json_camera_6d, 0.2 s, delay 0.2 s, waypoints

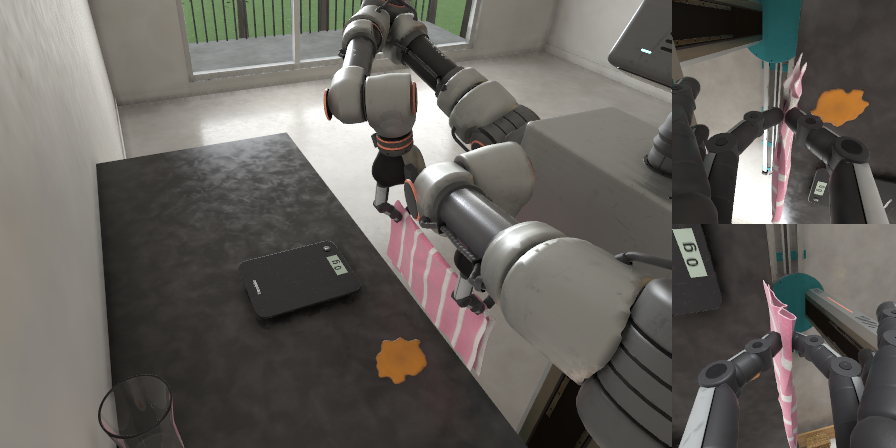R 124 -22 894, 16 73 66, 90 -38 20, 0, tips 0 -9 145, 23 83 143, 0 8 148, -23 78 145. L 223 117 715, 16 73 66, -90 38 -20, 0, tips 0 10 145, 23 -77 146, 0 -8 147, -23 -78 145. Base. Camera 699, 3 -80 -60
{"right": {"position": [0.124, -0.022, 0.894], "rotation": [-0.398, -0.563, 0.724, 0.903, -0.379, 0.201], "gripper": 0.000, "thumb": [0.000, -0.009, 0.145], "index": [0.023, 0.083, 0.143], "middle": [0.000, 0.008, 0.148], "ring": [-0.023, 0.078, 0.145]}, "left": {"position": [0.223, 0.117, 0.715], "rotation": [0.399, 0.565, -0.722, -0.903, 0.377, -0.204], "gripper": 0.000, "thumb": [0.000, 0.010, 0.145], "index": [0.023, -0.077, 0.146], "middle": [0.000, -0.008, 0.147], "ring": [-0.023, -0.078, 0.145]}, "base": [0.000, 0.000, 0.000]}

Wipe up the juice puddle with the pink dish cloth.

{"right": {"position": [0.123, -0.023, 0.895], "rotation": [-0.398, -0.561, 0.726, 0.903, -0.379, 0.202], "gripper": 0.000, "thumb": [0.000, 0.001, 0.141], "index": [0.023, 0.083, 0.143], "middle": [0.000, -0.008, 0.140], "ring": [-0.023, 0.078, 0.145]}, "left": {"position": [0.222, 0.116, 0.717], "rotation": [0.398, 0.560, -0.726, -0.904, 0.374, -0.207], "gripper": 0.001, "thumb": [0.000, 0.000, 0.141], "index": [0.023, -0.077, 0.146], "middle": [0.000, 0.007, 0.141], "ring": [-0.023, -0.079, 0.145]}, "base": [0.000, 0.043, 0.000]}
